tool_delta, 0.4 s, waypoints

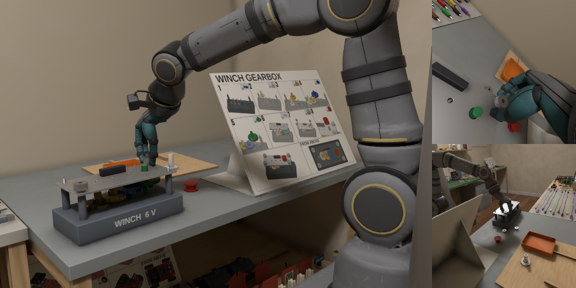R -138 191 772, 1 100 -2, -54 2 84, 24, tips 13 21 105, 19 57 106, 5 58 105. Base. Camera 290, 0 20 98, 100 1 0

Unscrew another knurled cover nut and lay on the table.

R499503497497501619496t500505500i500500500m500501501 B500500500
